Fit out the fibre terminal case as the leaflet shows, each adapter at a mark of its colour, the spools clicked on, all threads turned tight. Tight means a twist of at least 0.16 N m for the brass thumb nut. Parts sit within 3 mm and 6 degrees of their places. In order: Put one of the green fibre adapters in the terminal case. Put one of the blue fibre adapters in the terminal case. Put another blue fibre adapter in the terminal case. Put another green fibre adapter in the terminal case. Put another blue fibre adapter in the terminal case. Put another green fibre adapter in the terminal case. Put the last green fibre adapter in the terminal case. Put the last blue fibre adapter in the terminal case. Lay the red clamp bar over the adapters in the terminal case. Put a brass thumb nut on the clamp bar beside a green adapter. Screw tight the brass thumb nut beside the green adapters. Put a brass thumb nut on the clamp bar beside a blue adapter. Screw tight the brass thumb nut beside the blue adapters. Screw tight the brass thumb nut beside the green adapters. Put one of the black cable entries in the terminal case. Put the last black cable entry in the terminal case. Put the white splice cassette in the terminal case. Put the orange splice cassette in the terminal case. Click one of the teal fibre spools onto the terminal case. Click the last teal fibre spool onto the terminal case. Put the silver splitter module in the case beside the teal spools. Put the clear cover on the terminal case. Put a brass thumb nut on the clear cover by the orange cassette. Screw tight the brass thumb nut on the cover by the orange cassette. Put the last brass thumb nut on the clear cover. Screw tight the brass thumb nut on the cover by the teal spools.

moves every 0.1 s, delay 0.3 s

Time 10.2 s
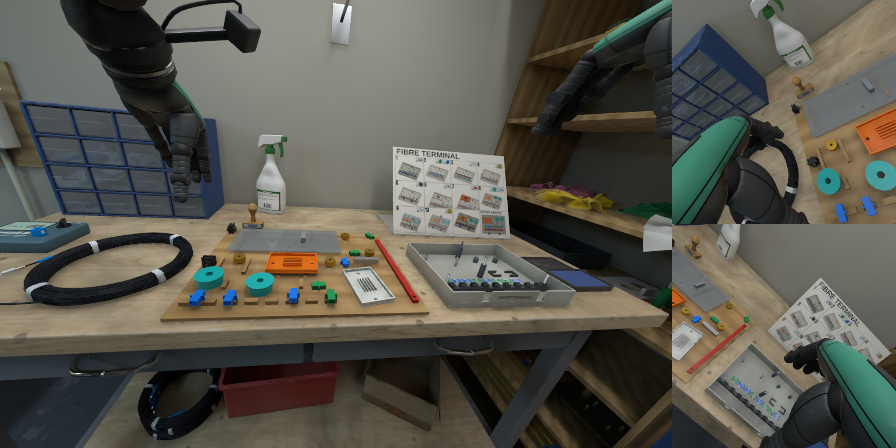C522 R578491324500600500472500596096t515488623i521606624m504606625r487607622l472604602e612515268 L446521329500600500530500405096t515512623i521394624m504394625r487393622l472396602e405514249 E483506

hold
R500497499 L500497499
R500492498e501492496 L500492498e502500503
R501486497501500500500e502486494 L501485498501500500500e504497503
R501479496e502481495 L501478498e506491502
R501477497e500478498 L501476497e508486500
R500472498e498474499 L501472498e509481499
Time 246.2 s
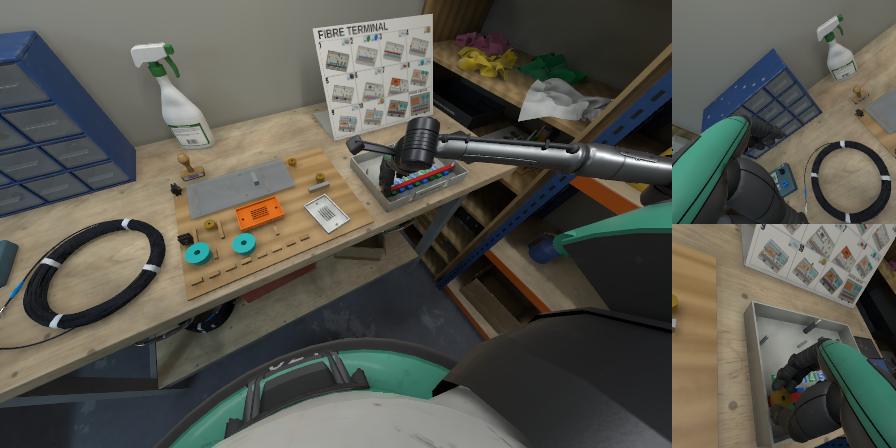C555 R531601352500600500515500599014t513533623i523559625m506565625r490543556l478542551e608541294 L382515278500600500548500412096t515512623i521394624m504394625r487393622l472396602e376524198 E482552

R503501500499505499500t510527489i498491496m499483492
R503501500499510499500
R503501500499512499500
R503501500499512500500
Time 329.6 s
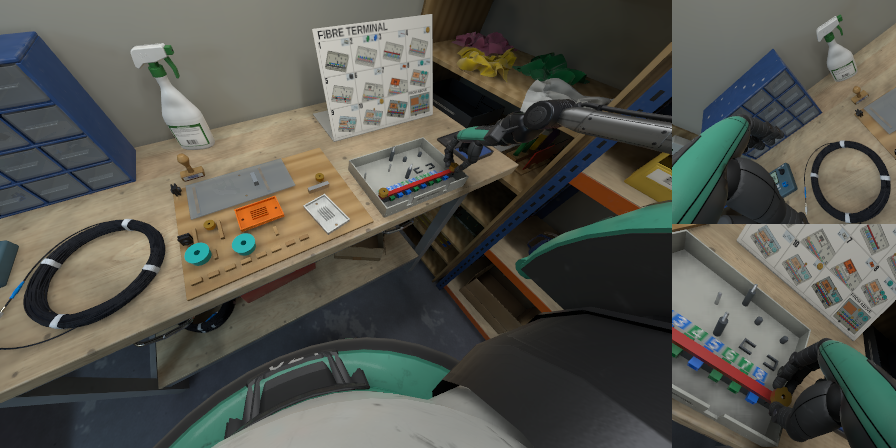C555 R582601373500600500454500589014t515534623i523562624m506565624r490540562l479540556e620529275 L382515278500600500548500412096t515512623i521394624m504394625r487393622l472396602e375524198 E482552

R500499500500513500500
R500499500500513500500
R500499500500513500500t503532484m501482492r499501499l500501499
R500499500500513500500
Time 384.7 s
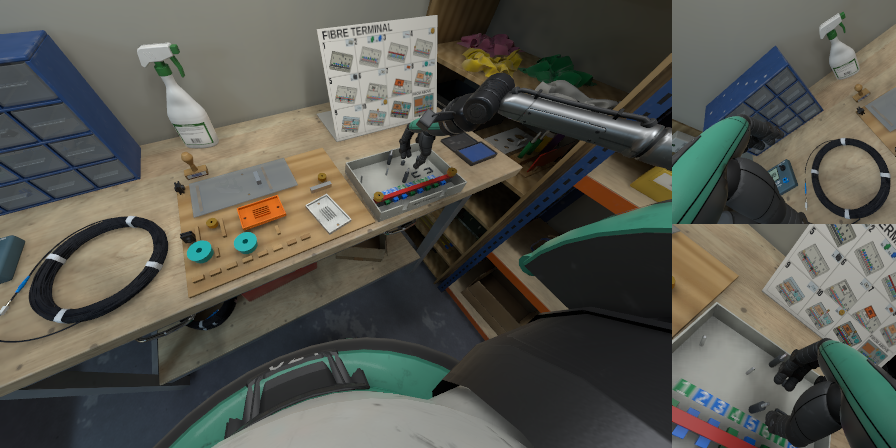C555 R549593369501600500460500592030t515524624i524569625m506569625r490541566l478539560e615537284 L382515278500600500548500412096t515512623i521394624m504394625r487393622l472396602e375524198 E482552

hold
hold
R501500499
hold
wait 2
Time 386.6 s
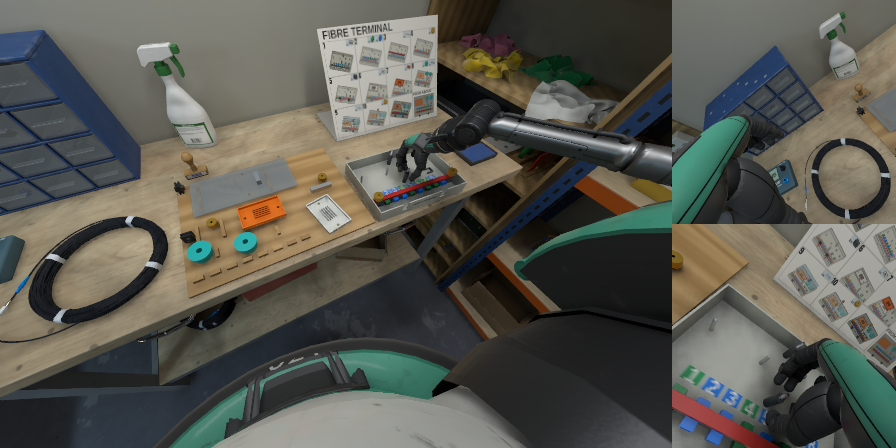C555 R549603368501600500458501591028t515525624i524568625m506568625r490541566l478539560e615539284 L382515278500600500548500412096t515512623i521394624m504394625r487393622l472396602e375524198 E482552

Rt500504500i500495500m500495500
Rt500504500i500495500m500495500
Rt500504500i500494500m500495500
Rt500504500i500496500m500496500
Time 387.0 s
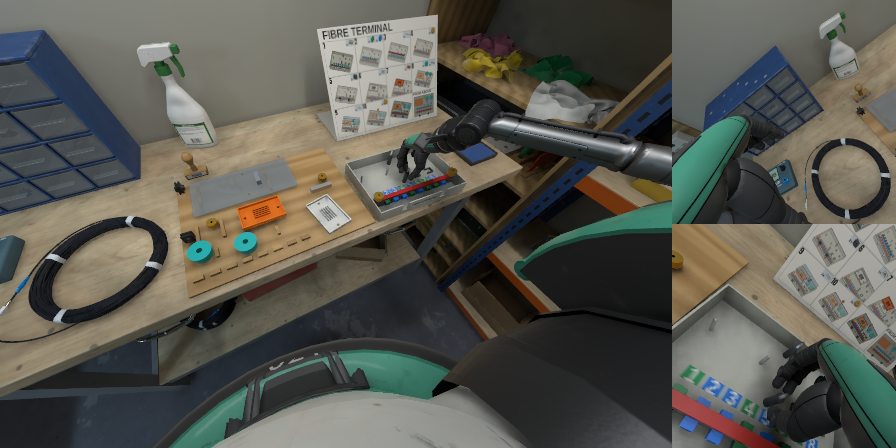C555 R549603368501600500458501591018t515530624i524563626m506563625r490541566l478539560e615539284 L382515278500600500548500412096t515512623i521394624m504394625r487393622l472396602e375524198 E482552

Rt500501500i500498500m500499500
Rt500505499i499498499m500498499r500500499l500500499
Rt501509497i499496498m500496498r500500497l501500497
Rt500507497i499497498m500497498
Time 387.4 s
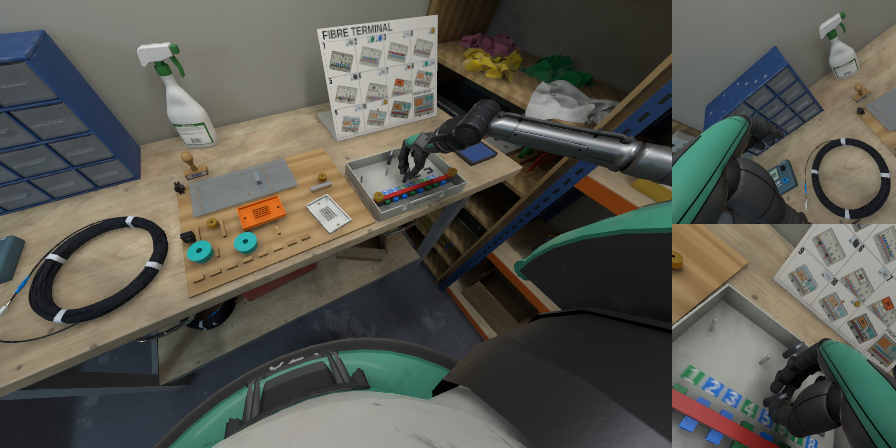C555 R549603368501600500458501591007t515535624i524557626m506558625r490541566l478539560e615539284 L382515278500600500548500412096t515512623i521394624m504394625r487393622l472396602e375524198 E482552

Rt500507497m500496498r500500497
Ri500497499r500500497l501500497
R500499501t500508498i500496499m499495498
R503499506r500500497
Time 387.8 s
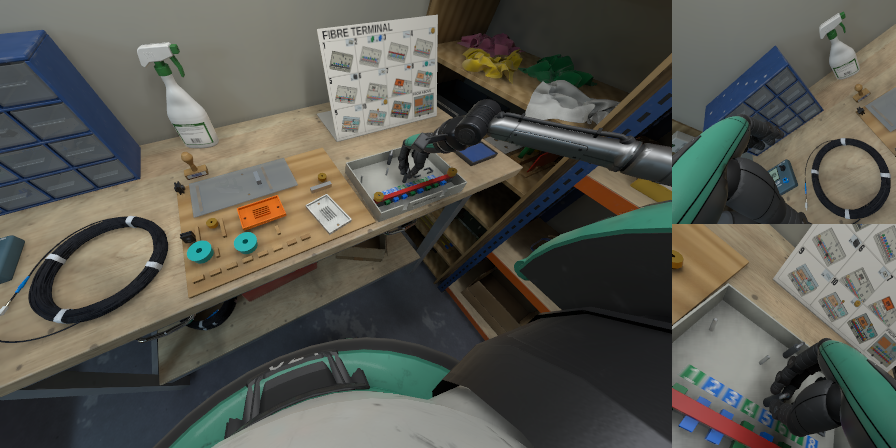C555 R549603368501600500458501591004t516537624i523555625m506557625r490541564l479539558e615539284 L382515278500600500548500412096t515512623i521394624m504394625r487393622l472396602e375524198 E482552

R507499512r500500497l500500498
R510499516501500500500t500511496i499497499m500498499l500500498
R511500519t499515495m500498500r500501497l500501498
R509501517t502511496i499496498m500498499l500501498
R509500515t501506498i499496499r500501498
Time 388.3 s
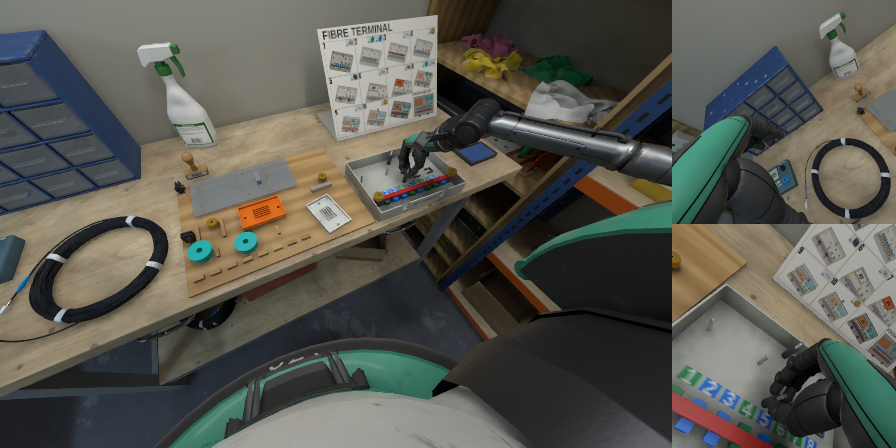C555 R550603370501600499458501591005t517534625i524555625m506553623r490540560l479539554e615540285 L382515278500600500548500412096t515512623i521394624m504394625r487393622l472396602e375524198 E482552

R508499514t500494503i500503501m501503502r500499508l500499507
R508499513t500496502i500502501m501502502
R506499508t501502499i500499499m500499500r500500505l500500504
Rt500494501i501505501m500505501r500500502l500500502
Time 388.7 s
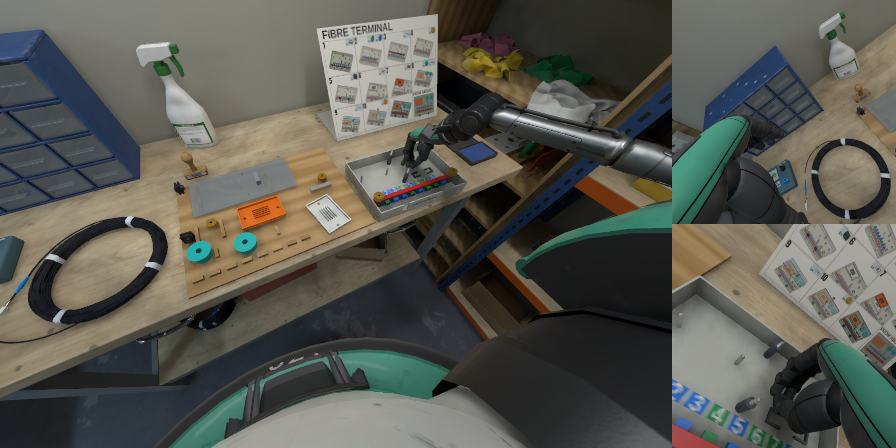C555 R554603376501600500458501591000t515544622i523553624m506552623r490541557l479540552e613541286 L382515278500600500548500412096t515512623i521394624m504394625r487393622l472396602e375524198 E482552

Rt500488501i500511501m500511501r500500501
R500500500t499482502i500515501m500516501
Rm500511500
Rt500493500
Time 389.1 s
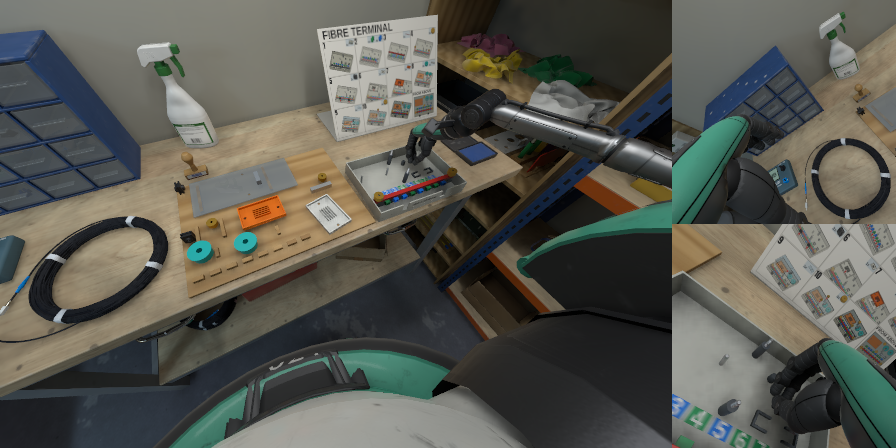C555 R556603380501600500458500591000t516542623i523554624m506554624r490540564l478539558e612543288 L382515278500600500548500412096t515512623i521394624m504394625r487393622l472396602e375524198 E482552

hold
hold
hold
R500498500i500501500
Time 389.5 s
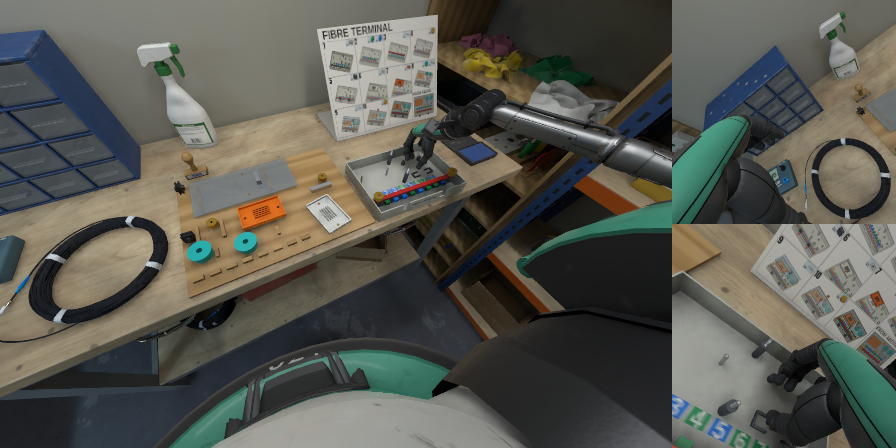C555 R556603380501600500458500591029t515525624i523569625m506569625r490540566l478539559e612543288 L382515278500600500548500412096t515512623i521394624m504394625r487393622l472396602e375524198 E482552

R500489500
R500480500m500501500
R500476500
R500478500
R500485500
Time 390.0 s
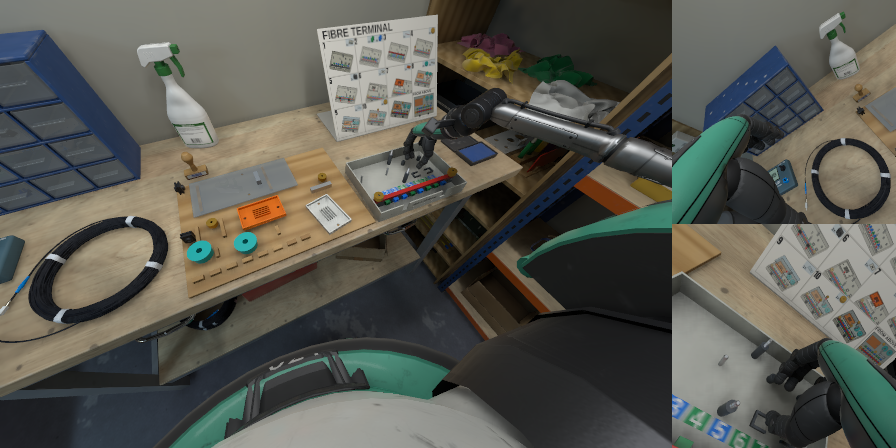C555 R556602380501600500458500591030t515524624i523570625m506569625r490540566l478539559e612542288 L382515278500600500548500412096t515512623i521394624m504394625r487393622l472396602e375524198 E482552

hold
hold
hold
hold
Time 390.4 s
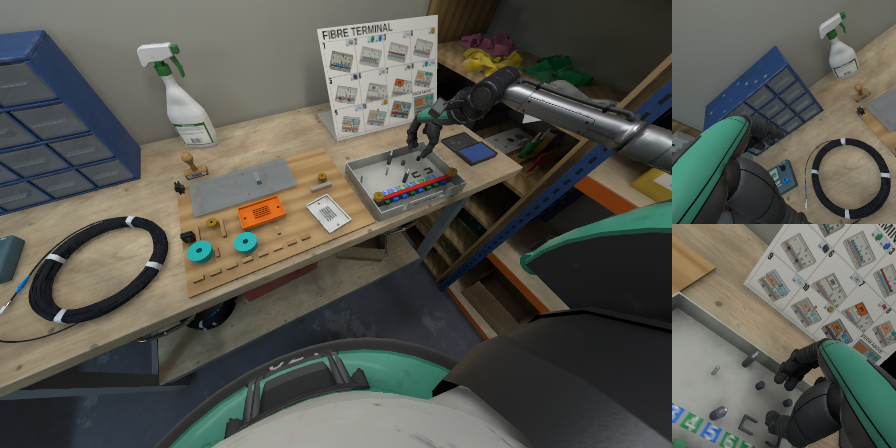C555 R556593380501600500458500591031t515524624i523570625m506570625r490540566l478539559e613540288 L382515278500600500548500412096t515512623i521394624m504394625r487393622l472396602e375524198 E482552

R498500496500507500500
R496500493500515500500m500499500
R495501491500518500500
R494501491500518500500
R494501491500519500500
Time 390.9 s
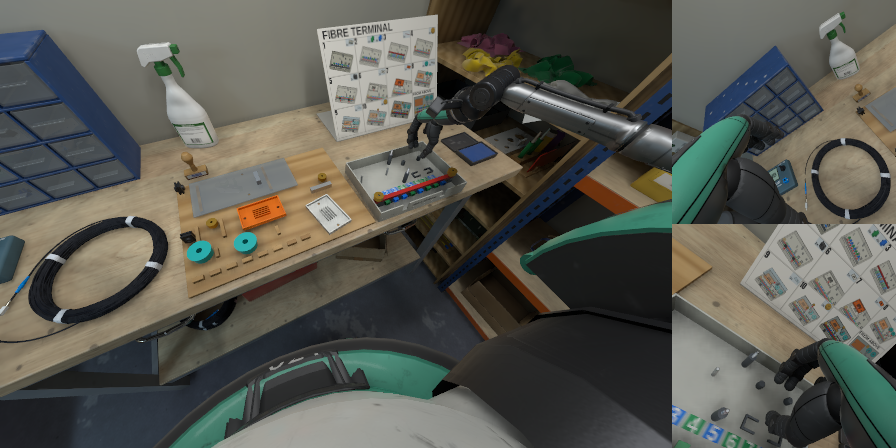C555 R555593379501600500464500593031t515524624i523570625m506570625r490540566l478539559e613540287 L382515278500600500548500412096t515512623i521394624m504394625r487393622l472396602e375524198 E482552

R494500492500519500500
R495500492499518499500
R495500492499518499500
R495500492500519500500e494503508
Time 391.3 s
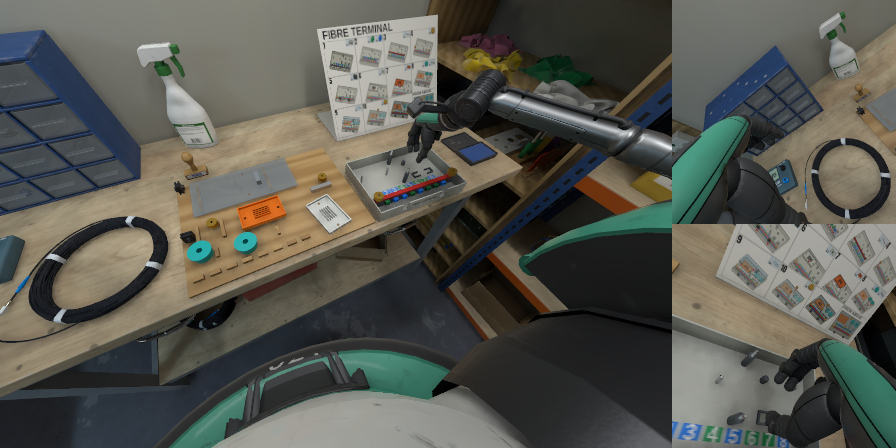C555 R553593376501600500491500600030t515524624i523570625m506569625r490540566l478539559e613540287 L382515278500600500548500412096t515512623i521394624m504394625r487393622l472396602e375524198 E482552

R495500492500519500500
R495500492500518499500
R495501491500518499500
R495500491500519500500
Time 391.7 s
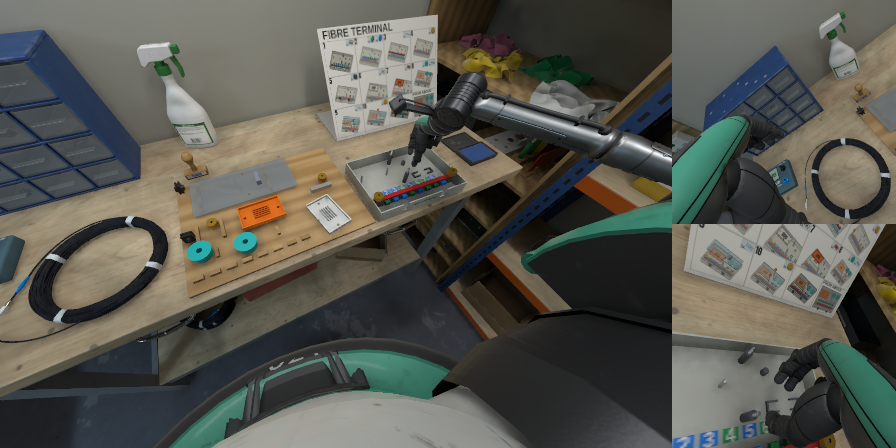C555 R551593372501600500518500598030t515524624i523570625m506569625r490540566l478539559e611542289 L382515278500600500548500412096t515512623i521394624m504394625r487393622l472396602e375524198 E482552

R495500492500517500500
R497500495499511499500
hold
R500500500
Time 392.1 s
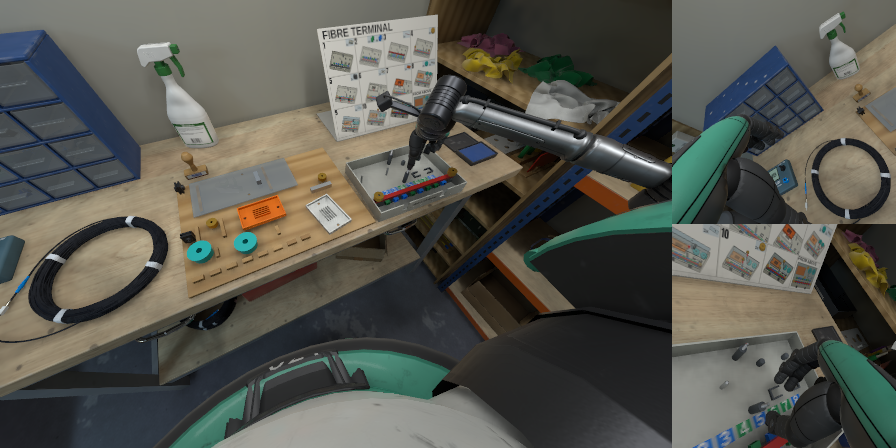C555 R550594369501600501540499591030t515524624i523570625m506569625r490540566l478539559e608545293 L382515278500600500548500412096t515512623i521394624m504394625r487393622l472396602e375524198 E482552

hold
R500501500
R500507500500500501500
R499514501t500501500i500498500m500499500
R499516501t500504500m500498500
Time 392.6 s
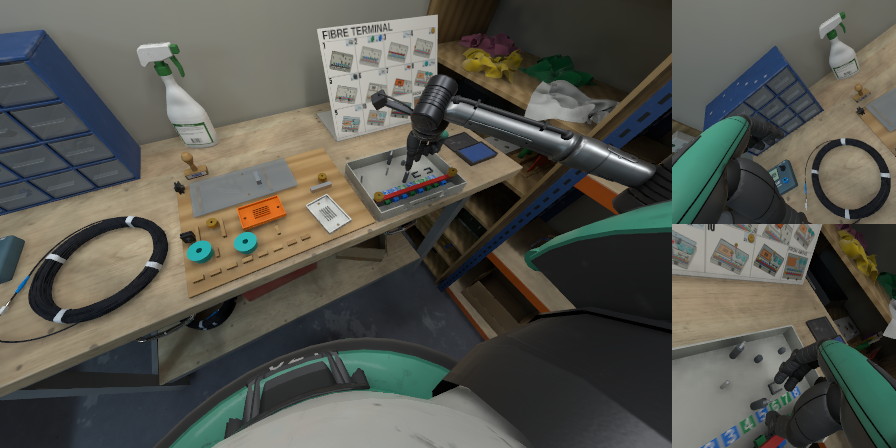C555 R549594368501600500549499587030t515524624i523570625m506569625r490540566l478539559e605547295 L382515278500600500548500412096t515512623i521394624m504394625r487393622l472396602e375524198 E482552

R499515501t500502500
R500514500t500503500i500499500
R500513499t500508498i500496499m500496499r500501498l501500498
R500508499t500499500i500499500m500500501r500500501l501500500
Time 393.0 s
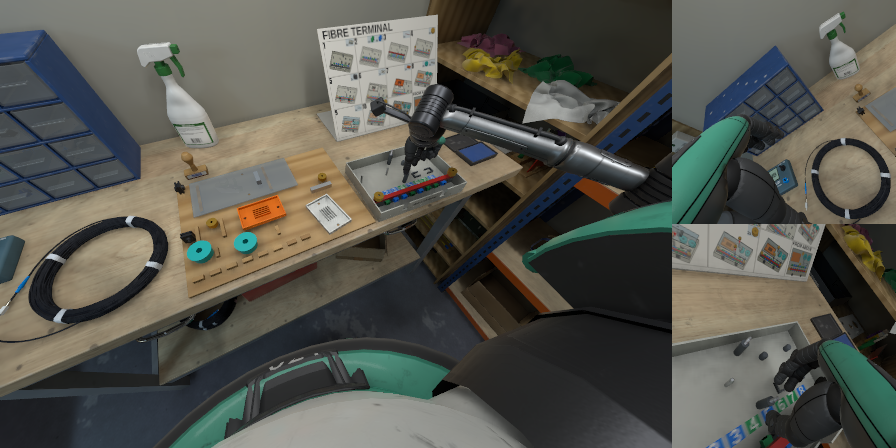C555 R548598368501600500549500587028t515525624i523569625m506568625r490540566l478539559e605548295 L382515278500600500548500412096t515512623i521394624m504394625r487393622l472396602e375524198 E482552

Rm500501500r500500501
Rt500495501l500500501
R501500500t500501501i500498501m500497500
Rt500504500i500496500m500495500
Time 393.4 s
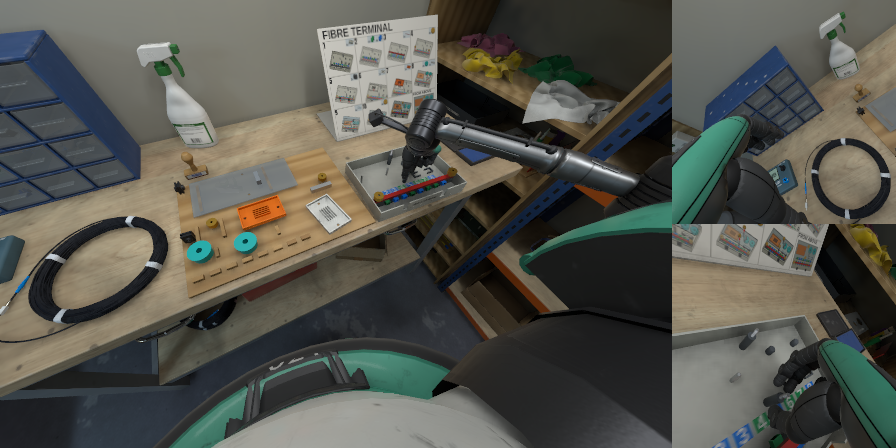C555 R548603368501600500549500587020t515530623i523566625m506566625r490540565l479539558e605550294 L382515278500600500548500412096t515512623i521394624m504394625r487393622l472396602e375524198 E482552

R500500500t500505500i500495500
Rt500505500i500494500m500495500
Rt500504500i500495500m500495500
Rt500504500i500494500m500495500
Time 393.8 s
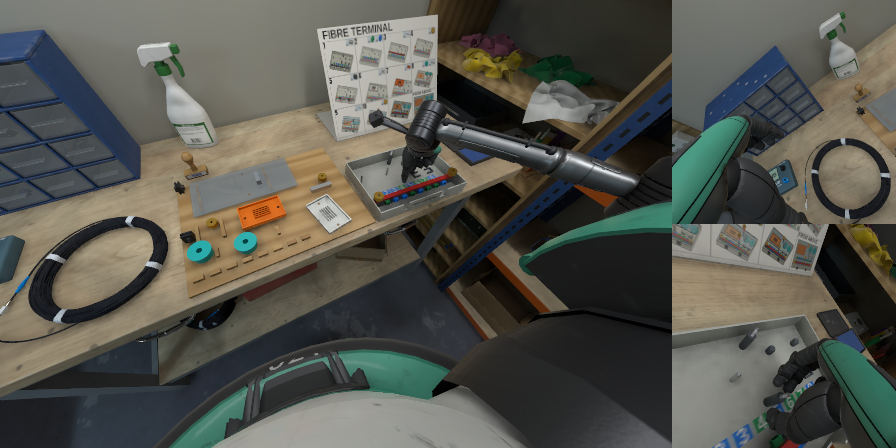C555 R549603368501600500549500587021t515528625i524565626m506565625r490540566l479539559e605550294 L382515278500600500548500412096t515512623i521394624m504394625r487393622l472396602e375524198 E482552

Rt500505500i500494500m500495500
Ri500494500m500495500
Rt500505500i500494500m500500499
Rt500504499i499497499m500497499
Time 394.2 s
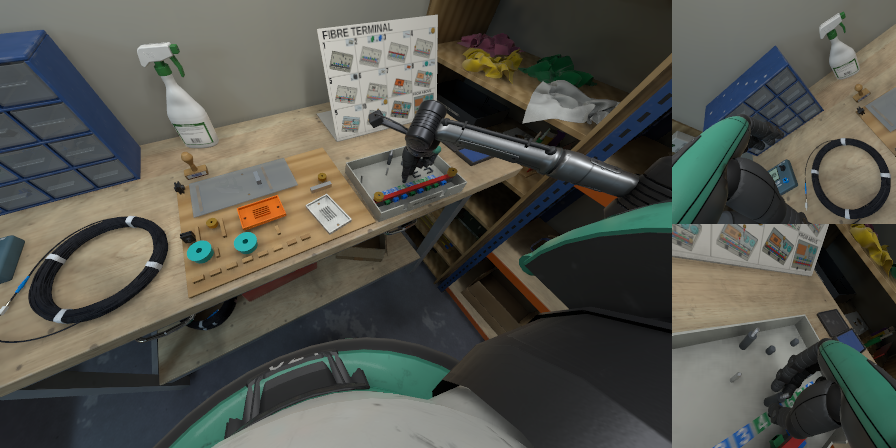C555 R548604368501600500549500587010t515533624i524558626m506559625r490540566l479539559e605550294 L382515278500600500548500412096t515512623i521394624m504394625r487393622l472396602e375524198 E482552

Rt501511496i498495497m500494497r500500498l500500498
Rt501514494i498494496m499491496r500500497
Rt501513495l501500497
Rt501514495i499493497m499491496r500500497
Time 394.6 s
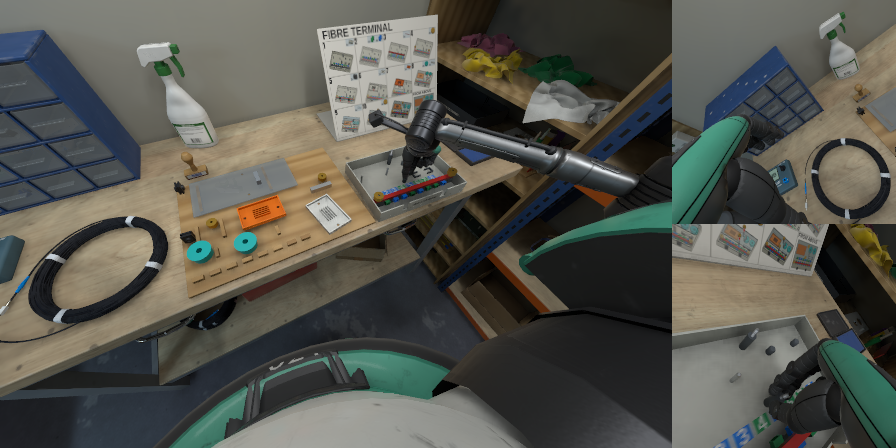C555 R548603368501600500549500587004t515536625i524554627m506558626r490540566l479539559e605550294 L382515278500600500548500412096t515512623i521394624m504394625r487393622l472396602e375524198 E482552

Ri499493498r500500497l501501497
Rm500492497r500500497
hold
Rr500500497l500500498
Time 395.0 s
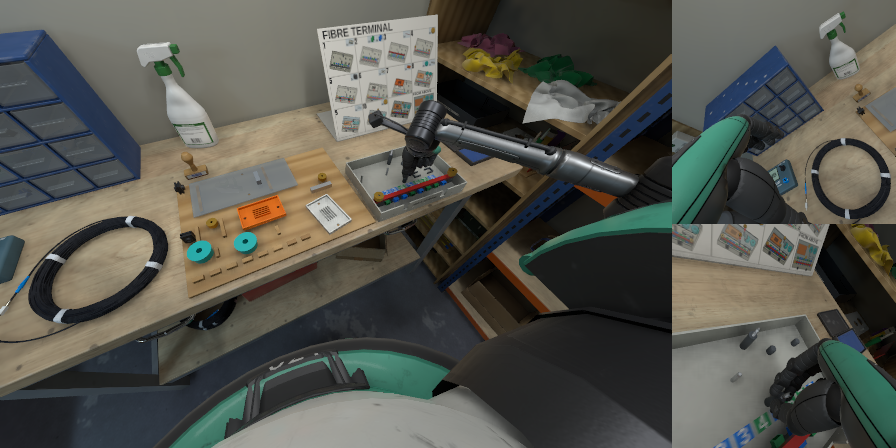C555 R548604368501600500549500587002t515538624i524553625m505556625r490540562l479539556e605550294 L382515278500600500548500412096t515512623i521394624m504394625r487393622l472396602e375524198 E482552

hold
hold
Ri498495498r499501498l500501498
R500499500
R500499501
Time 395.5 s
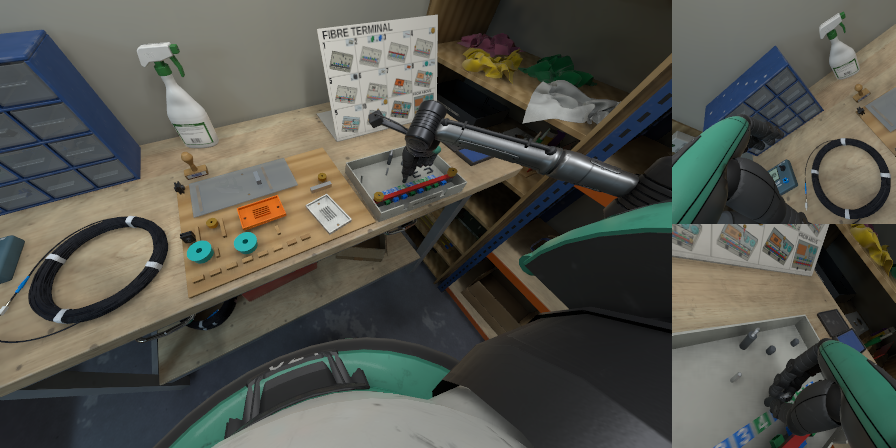C555 R548604368501600500549500587001t515538624i524552625m506556625r491540559l479540553e605550294 L382515278500600500548500412096t515512623i521394624m504394625r487393622l472396602e375524198 E482552

Rr500501499l500501499
hold
Rr500502499
hold
R502499503t502517494i498493498m500491496
R505499507t502519493i498492497m500490495
R507498512t502521492
R509499515i499495498m500492496
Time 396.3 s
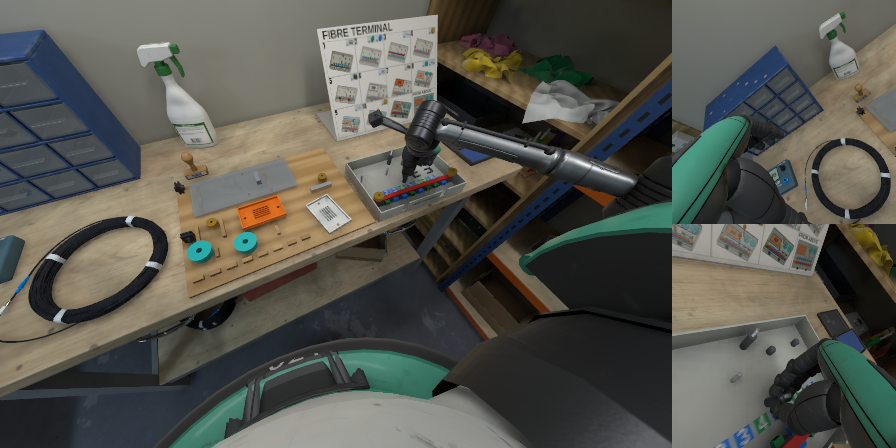C555 R548604368501600500549500587002t515537624i524552625m506556625r490542556l478542551e605550295 L382515278500600500548500412096t515512623i521394624m504394625r487393622l472396602e375524198 E482552

R510499516501501500500m500493496
R510499516
R510499516
R510499516501500500500
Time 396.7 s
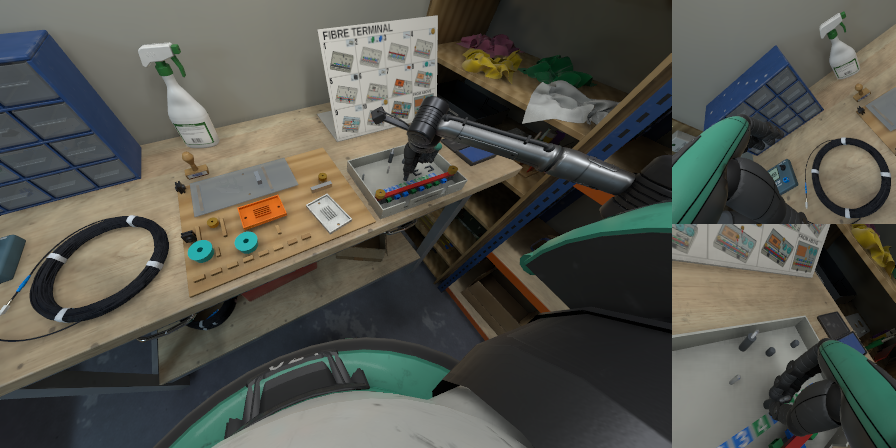C555 R550604372500600499549500587002t515535625i523550625m506554625r490543556l478542551e604550295 L382515278500600500548500412096t515512623i521394624m504394625r487393622l472396602e376524198 E482552

R510499516
R511499517
R509499514
R507499509
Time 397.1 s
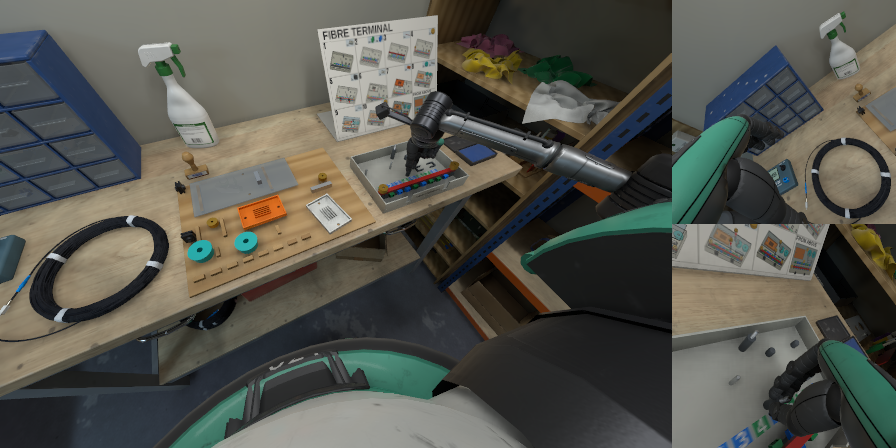C555 R552604376500600499549501587002t515534625i523549625m506553625r490543556l478542551e604550296 L382515278500600500548500412096t515512623i521394624m504394625r487393622l472396602e376524198 E482552

Rt501512496i499498499m500497498
Rt500499500i500499500m500499500
Ri500501500m500501500
Rt500499500i500502500m500502500
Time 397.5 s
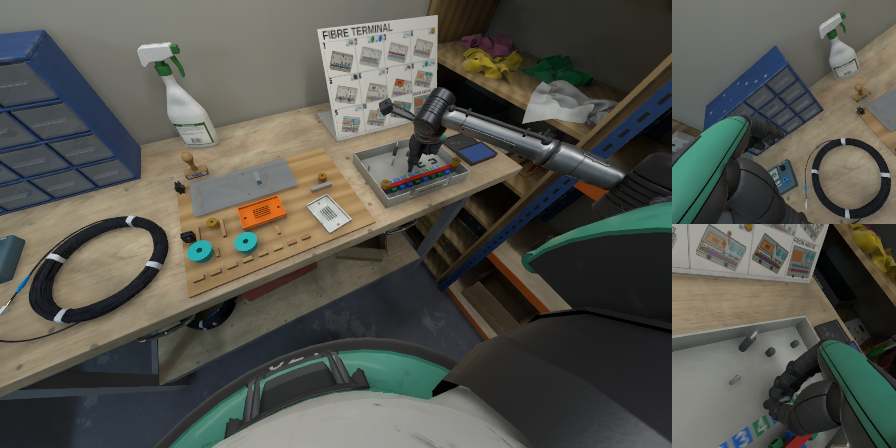C555 R555604380500600500549500587002t515535625i523550625m506554625r490543556l478542551e603551297 L382515278500600500548500412096t515512623i521394624m504394625r487393622l472396602e375524198 E482552

Rt500500499i500503500m500503500
Rt500499499i500503500m500503500
Rt500495499i500512500m500508500r500500503l500499503
Rt500490499i500516500m500512500r500499504
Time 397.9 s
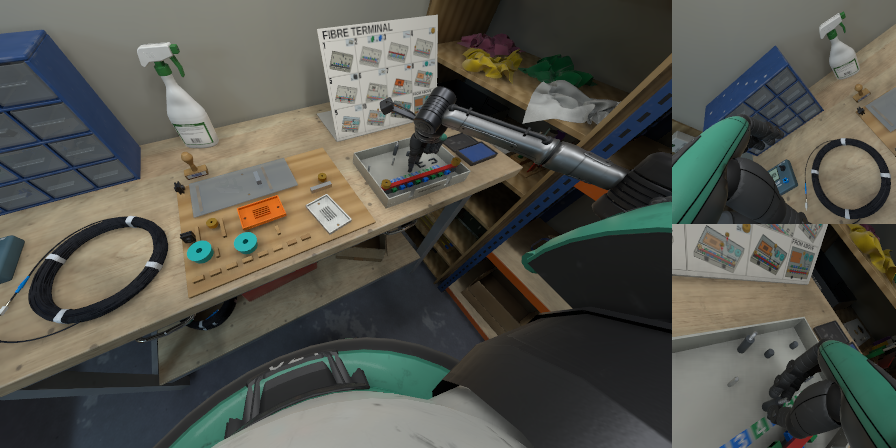C555 R555603381500600500549500587008t515531625i523551625m507555625r490543556l478542551e603550296 L382515278500600500548500412096t515512623i521394624m504394625r487393622l472396602e375524198 E482552

Rr500498507l501498506
Rt500497500m500507501l500499504
Rt500502500r500501504l500500503
Rr500500502l500500502
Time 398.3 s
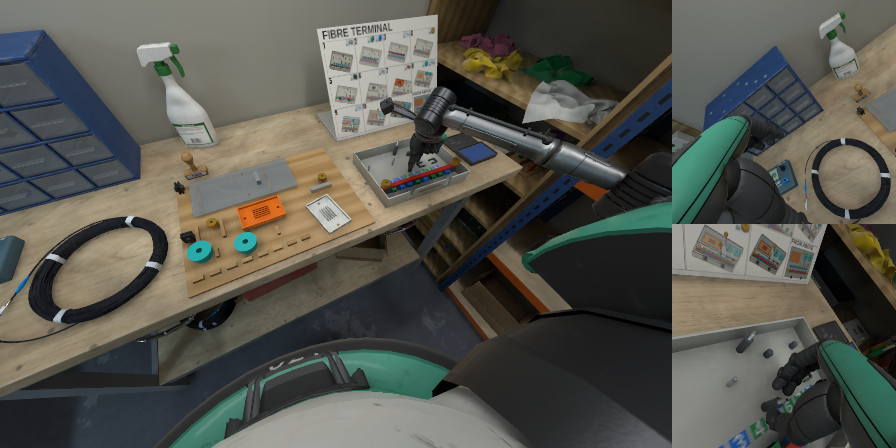C555 R555603381500600500549500587026t515524624i523564625m507565625r490542559l478541553e603550296 L382515278500600500548500412096t515512623i521394624m504394625r487393622l472396602e375524198 E482552

R500494500i500501501r500500502
R500484500r500499502
R500477500l501500501
R500476500
